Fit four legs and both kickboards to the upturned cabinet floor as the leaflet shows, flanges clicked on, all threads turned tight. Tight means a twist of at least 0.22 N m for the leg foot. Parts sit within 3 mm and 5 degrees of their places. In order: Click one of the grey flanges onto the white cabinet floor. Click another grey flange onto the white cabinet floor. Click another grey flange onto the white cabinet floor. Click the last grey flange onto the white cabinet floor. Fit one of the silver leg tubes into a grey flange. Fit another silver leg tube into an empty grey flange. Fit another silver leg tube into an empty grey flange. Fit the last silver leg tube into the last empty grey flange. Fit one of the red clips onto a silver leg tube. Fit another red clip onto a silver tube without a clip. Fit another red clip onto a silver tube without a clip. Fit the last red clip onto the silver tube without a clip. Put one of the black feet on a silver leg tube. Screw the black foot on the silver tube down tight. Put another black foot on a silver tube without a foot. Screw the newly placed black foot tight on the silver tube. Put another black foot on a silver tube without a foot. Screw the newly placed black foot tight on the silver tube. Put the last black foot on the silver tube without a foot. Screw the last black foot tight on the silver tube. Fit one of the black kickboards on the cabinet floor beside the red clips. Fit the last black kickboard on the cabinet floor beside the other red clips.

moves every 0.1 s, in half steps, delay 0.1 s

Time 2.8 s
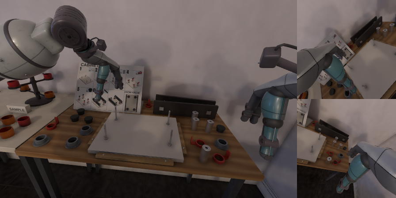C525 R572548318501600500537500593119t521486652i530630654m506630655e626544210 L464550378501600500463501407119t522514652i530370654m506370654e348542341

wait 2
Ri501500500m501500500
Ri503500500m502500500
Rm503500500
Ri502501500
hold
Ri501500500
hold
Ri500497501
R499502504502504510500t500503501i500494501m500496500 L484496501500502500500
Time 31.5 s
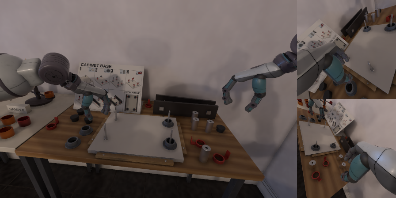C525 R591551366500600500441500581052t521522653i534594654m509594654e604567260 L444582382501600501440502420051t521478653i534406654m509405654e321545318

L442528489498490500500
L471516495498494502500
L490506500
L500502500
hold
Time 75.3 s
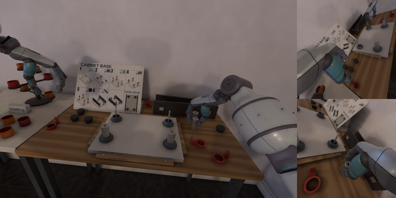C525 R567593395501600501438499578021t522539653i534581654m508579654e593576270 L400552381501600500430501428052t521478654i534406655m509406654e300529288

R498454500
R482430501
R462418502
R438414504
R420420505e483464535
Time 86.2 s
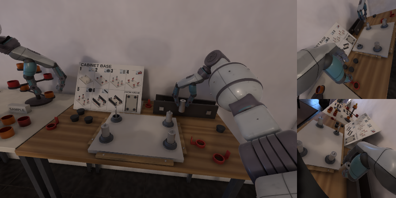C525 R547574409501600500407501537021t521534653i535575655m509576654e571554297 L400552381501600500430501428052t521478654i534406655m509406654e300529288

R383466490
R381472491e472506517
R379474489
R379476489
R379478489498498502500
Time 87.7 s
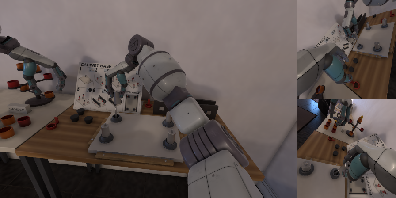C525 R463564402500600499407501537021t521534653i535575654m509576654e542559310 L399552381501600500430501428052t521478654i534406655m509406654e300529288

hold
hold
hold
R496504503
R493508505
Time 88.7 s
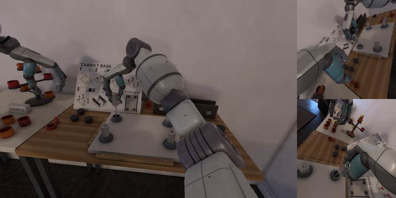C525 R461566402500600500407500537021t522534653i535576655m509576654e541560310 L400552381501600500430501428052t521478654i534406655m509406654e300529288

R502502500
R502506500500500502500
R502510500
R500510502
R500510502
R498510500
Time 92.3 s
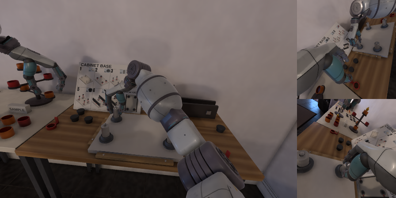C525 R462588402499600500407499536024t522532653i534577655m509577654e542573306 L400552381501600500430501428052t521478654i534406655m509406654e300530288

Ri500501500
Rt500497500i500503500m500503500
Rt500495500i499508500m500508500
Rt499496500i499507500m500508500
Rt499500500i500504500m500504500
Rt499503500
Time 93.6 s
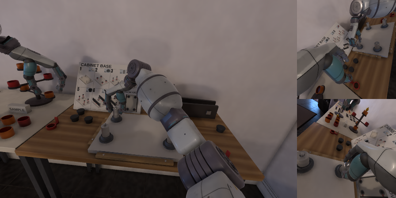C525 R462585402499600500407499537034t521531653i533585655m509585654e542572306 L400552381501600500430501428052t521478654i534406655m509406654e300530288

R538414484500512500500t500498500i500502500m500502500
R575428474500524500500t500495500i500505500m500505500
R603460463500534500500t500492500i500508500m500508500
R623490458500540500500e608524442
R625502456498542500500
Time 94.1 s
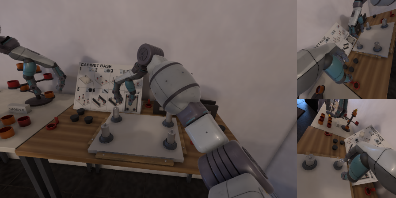C525 R478570396499600501415499553047t521525653i533591655m509592654e554568303 L399552381501600500430501428052t521478654i534406655m509406654e300530288

R623510458498542498500
R619516457498542498500
R621520458500540500500
R621524456500540500500
R621528458498540498500
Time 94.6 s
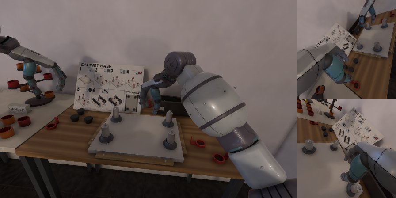C525 R508573386499600502440498580051t521523653i533593655m509594654e578575285 L399552381501600500430501428052t521478654i534406655m509406654e300530288

R619528459498540498500e570516420
R619532459498540498500e568514416
R619532459500540498500e561514415
R617534459500540500500e553516414
R615536459500540500500
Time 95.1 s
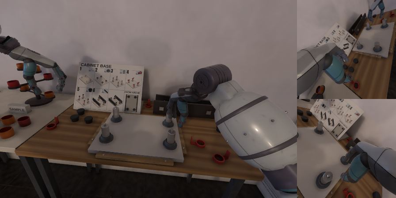C525 R539580375500600501472499596051t521523653i533593655m509594654e595581264 L400552381501600500430501428052t521478654i534406655m509406654e300530288

R611536462498538498500
R600536466498534498500
R577532473500526498500
R554526481500518498500
R527514490
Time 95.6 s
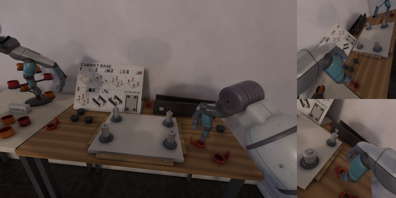C525 R563589367500600501500499600051t521523653i533593655m509594654e605584245 L400552381501600500430501428052t521478654i534406655m509406654e300530288

R510506496
hold
hold
hold
R498516500500502500500
R498534500
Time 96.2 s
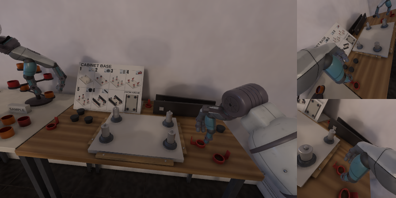C525 R566590366500600501503499600051t521523653i533593655m509594654e606584243 L400552381501600500430501428052t521478654i534406655m509406654e300530288

R498548500498502500500
R500546500t500502500i500498499m500498500
R498540500
R500528500i500499500
R500514500
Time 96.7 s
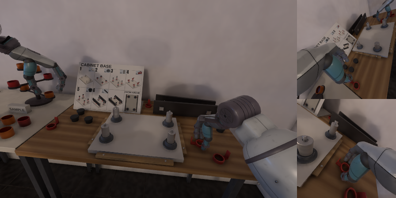C525 R565601366500600500504500600047t521524653i533591654m509592654e605589240 L400552381501600500430501428052t521478654i534406655m509406654e300530288

hold
hold
Rt500501500i500498500m500498500
R500502500t500505500i500495500m500495500
Rt500508500i500491500m500492500
Rt500510500i500495500m500495500
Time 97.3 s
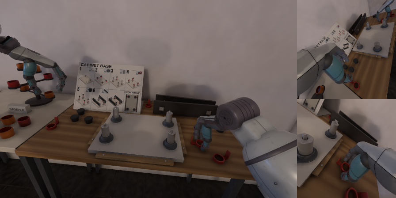C525 R565602366500600500504500600042t521527653i533589655m509588654e605589240 L400552381501600500430501428052t521478654i534406655m509406654e300530288

Rt500499500m500495500
R500502500t500504499i500497499m500498499
Rt501512497i499492498m500494498
Rt502522494i499489497m499491496
Rt502524494i499489497m499490496
Ri499488497
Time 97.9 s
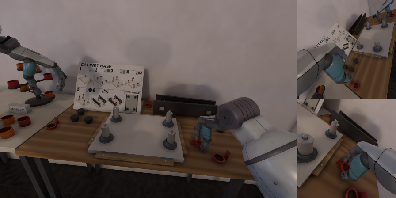C525 R565602366500600500504500600034t522530653i534585654m509584654e605589240 L400552381501600500430501428052t521478654i534406655m509406654e300530288

Rm500490497
hold
hold
R500474500e507484505
R496446501
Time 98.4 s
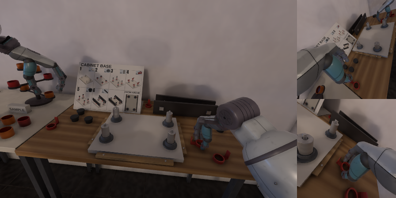C525 R565602366500600500504500600034t522530653i534585654m509584654e605589240 L400552381501600500430501428052t521478654i534406655m509406654e300530288

R484412501502492500500
R463402498500482500500
R431406499500468500500
R401424500498454500500
R382444499498446500500
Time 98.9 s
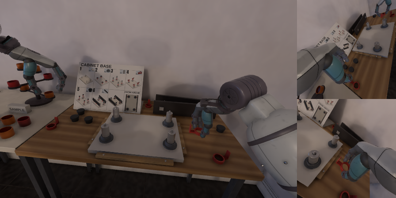C525 R558582366500600501492499600034t521530653i534585654m509584654e605581248 L400552381501600500430501428052t521478654i534406655m509406654e300530288

R374454498500442500500
R370466499500440500500
R370472499500438500500
R368478499498438502500
R366482499498438502500e443488576
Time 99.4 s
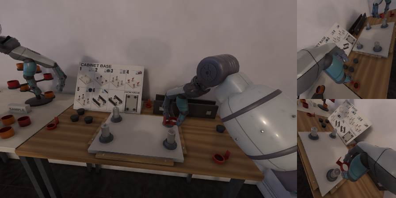C525 R527571365502600501446500584034t521530653i534585654m509584654e596578265 L400552381501600500430501428052t521478654i534406655m509406654e300530288

R366486499498438502500
R366488499498438500500
R366494499498438500500
R366496499500438502500
R366502499500438502500
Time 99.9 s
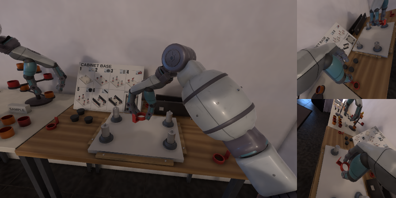C525 R494567365502600500410501544034t521530653i534585654m509584654e579575285 L400552381501600500430501428052t521478654i534406655m509406654e300530288

R368508499500440502500e421466565
R378522499500444500500e428464556
R399534500500454500500e432484543
R437548498498472502500e451516520
R476548500
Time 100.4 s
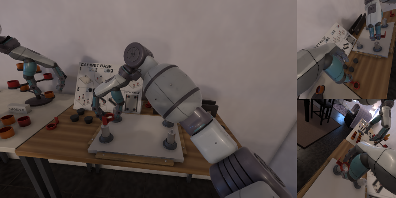C525 R462571364502600501400502495034t521530653i534585654m509584654e558570300 L399552381501600500430501428052t521478654i534406655m509406654e300530288

R500532500500498502500
hold
hold
hold
hold
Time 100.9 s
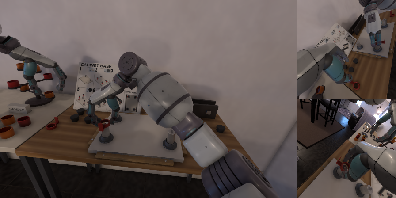C525 R459578364501600501401501490034t521530653i534585654m509584654e556573300 L400552381501600500430501428052t521478654i534406655m509406654e300530288

R500502502500502500500
R501502504500504500500
R499506504
R499508504
R498512502
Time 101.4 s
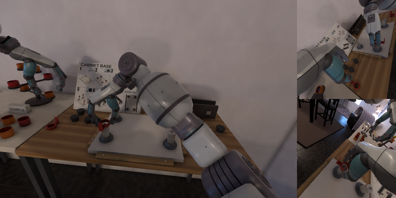C525 R459578365501600501400501492034t521530653i534585654m509584654e556573300 L400552381501600500430501428052t521478654i534406655m509406654e300530288

R500510500
R500510500
R500510500
R500510500
hold
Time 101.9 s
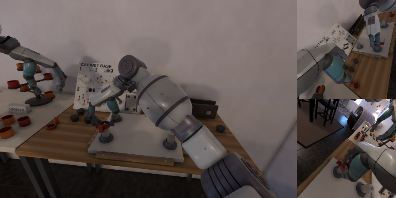C525 R459581365501600501400501492034t521530653i534585654m509584654e556575299 L400552381501600500430501428052t521478654i534406655m509406654e300530288

hold
hold
R500516500
R500532500
R500544500
R500540500
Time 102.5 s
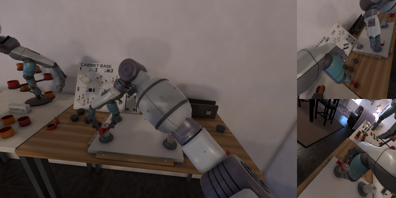C525 R459585365501600501400501492034t521530653i534585654m509584654e556577298 L400552381501600500430501428052t521478654i534406655m509406654e300530288

R500534500
R500524500
R500512500
hold
R500504500
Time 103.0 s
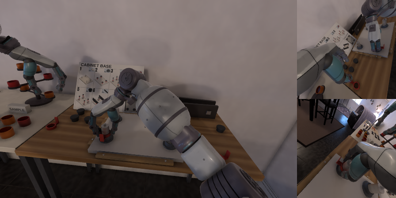C525 R459592365501600501400501492034t521530653i534585654m509584654e556581297 L400552381501600500430501428052t521478654i534406655m509406654e300530288

hold
hold
R500500500
hold
hold
hold
R500500500
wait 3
Rt502516496i498491498m500493497
Rt501505499i499497499m500498499
Rt500499500i500501500m500501500
hold
Ri500501500m500501500
Rt500499500i500501500m500501500
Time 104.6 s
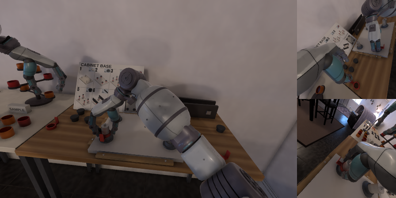C525 R459592365501600501400501492038t521528653i534586654m509586654e556581297 L400552381501600500430501428052t521478654i534406655m509406654e300530288

Rt500497500i500503500m500503500
Rt500496500i500504500m500504500
Rt500498500i500502500
Ri500501500m500502500
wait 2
R500476500
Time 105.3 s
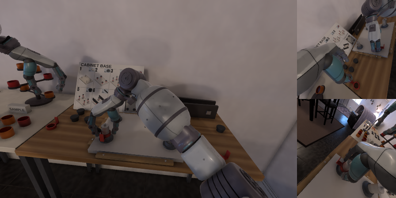C525 R459592365501600501400501492045t521525653i534590654m509590654e556581297 L400552381501600500430501428052t521478654i534406655m509406654e300530288

R502448500
R512416498
R530406495t500498500i500502500m500502500
R567422489500496500500t500495500i500506500m500506500e556436495
R605452485500494500500t500492500i500509500m500509500e587444474
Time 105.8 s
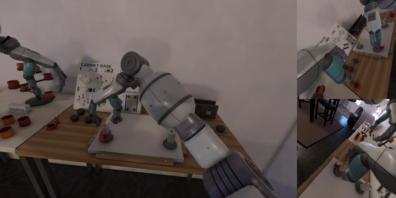C525 R463575364500600501400501491047t521524653i534591654m509592654e557574299 L399552381501600500430501428052t521478654i534406655m509406654e300530288

R631476481500494500500t500490500i500510500m500510500e592468457
R634488478498494500500t500491500i500509500m500509500e579494451
R633494481498492500500m500505500e573498448
R633498481498492498500
R633502481498494498500
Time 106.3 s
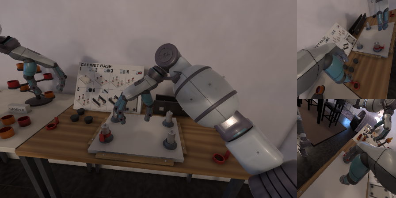C525 R494570360500600502401500485072t521512653i534604654m509604654e578567289 L400552381501600500430501428052t521478654i534406655m509406654e300530288

R634504478498494498500
R635508480498492500500e560494444
R635510480498492498500e569468438
R633514481498494498500e567466437
R630514479500494498500e563460437
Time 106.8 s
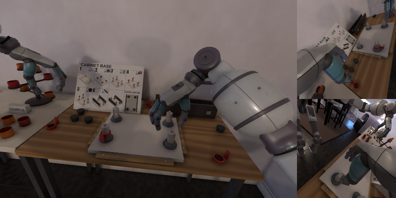C525 R528571355500600501402500479072t521512653i534605654m509604654e594565275 L400552381501600500430501428052t521478654i534406655m509406654e300530288

R630522479498494500500e555466438
R631524481500492498500e546474444
R629530481500492498500e542470447
R625534482500494498500e537472452
R617542483498496500500e528484459
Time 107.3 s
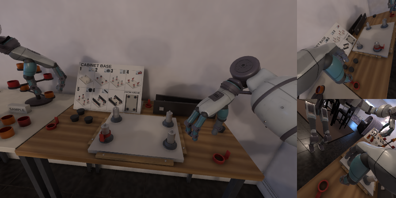C525 R561577350500600501404500474073t521512653i534605654m509604654e607557259 L400552381501600500430501428052t521478654i534406655m509406654e300529288

R601554484498496500500e517506467
R569558491500496498500e509514478
R538552496
R512532498
R504512499
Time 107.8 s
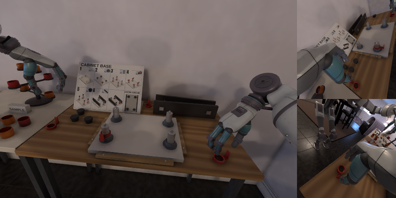C525 R580589347500600500404500471073t521512653i534605654m509604654e612557251 L400552381501600500430501428052t521478654i534406655m509406654e300530288

hold
hold
hold
R498518502500496500500
R496534503498494500500
R496548503
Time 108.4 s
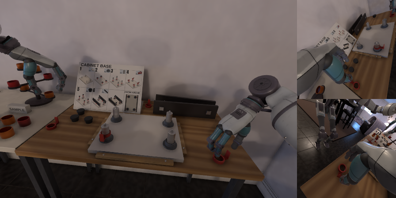C525 R580592347500600501405500469073t521512653i534605654m509604654e612558251 L400552381501600500430501428052t521478654i534406655m509406654e300530288

R498548502t500501500i500498500m500499500
R500542500
R500528500
R500514500
hold
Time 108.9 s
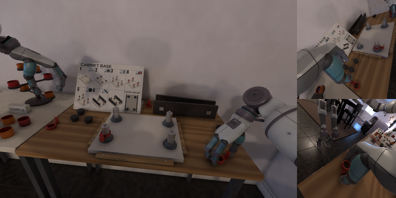C525 R580602347500600500405500468071t521512653i534603654m509604654e610563252 L400552381501600500430501428052t521478654i534406655m509406654e300530288

hold
R500502500
R500504500
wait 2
Rt500504500i500496500m500497500
R500502500t500508500i500493500m500493500
Rt500511500i500490500m500490500
Rt500510500i500495500m500495500
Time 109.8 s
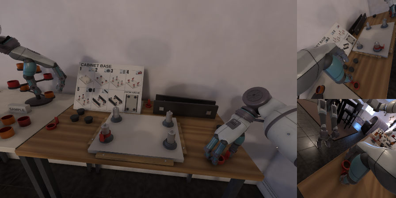C525 R579602347500600500405500468065t521514653i534599655m509601654e610563251 L400552381501600500430501428052t521478654i534406655m509406654e300530288

Rt501500500i499500500m500501500
Rt501509499i499497499m500497499
Rt501518498i499492499m500492498
Rt502524497i499488499m500489498
R500502500500500502500
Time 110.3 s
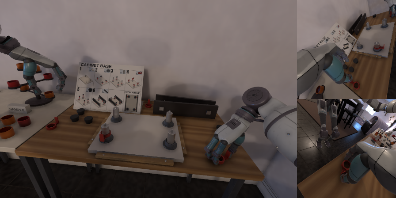C525 R580602347501600500405500468057t521518653i534595654m509596654e610563251 L400552381501600500430501428052t521478654i534406655m509406654e300530288

Rt502525496i499487498m500488498
hold
hold
R496480501500504500500e506486497
R488454502500512500500e508480497
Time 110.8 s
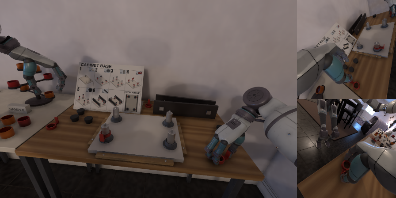C525 R579602347500600500405500469056t521518653i534594655m509595654e610563251 L400552381501600500430501428052t521478654i534406655m509406654e300530288

R474430504500528500500e512476488
R461428506500546502500e517480477
R451436508500558500500
R445446509500562502500
R443458509500562502500
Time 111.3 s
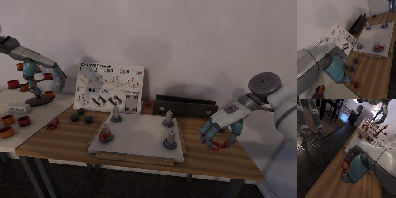C525 R571586349501600500400501502056t521518653i535594655m509595654e614558247 L400552381501600500430501428052t521478654i534406655m509406654e300530288

R443464511500564502500
R443470511500564502500e517488465
R443474509502564502500
R443478509502564502500
R443480509502564502500
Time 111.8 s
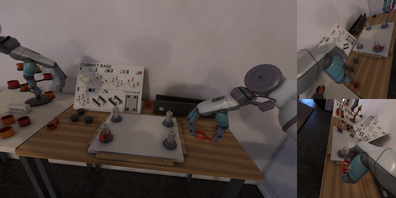C525 R556578352501600499416501554056t521518653i535594655m509595654e617555240 L400552381501600500430501428052t521478654i534406655m509406654e300530288

R443480511502564502500
R443484511502564502500
R443486511502564500500e498482514
R443488509502564500500
R441490512502564500500
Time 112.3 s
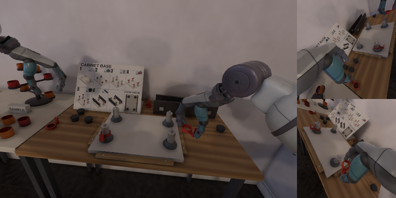C525 R542573354500600499457501590056t521518653i535594655m509595654e618552240 L400552381501600500430501428052t521478654i534406655m509406654e300530288

R443494511502562500500
R447498511502558500500
R455506509500550500500
R471524507500532498500
R488536502e492510511
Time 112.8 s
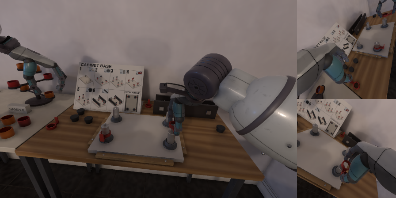C525 R529573357498600500505500600056t521518653i535594655m509595654e612551253 L399552381501600500430501428052t521478654i534406655m509406654e300530288

R498530498
hold
R500502500
hold
hold
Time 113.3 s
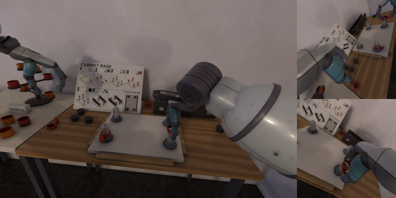C525 R529578357500600500507500600056t521518653i535594655m509595654e611553254 L400552381501600500430501428052t521478654i534406655m509406654e300529288

hold
hold
R500502502
R500504502500502500500
R500508502
R500510500
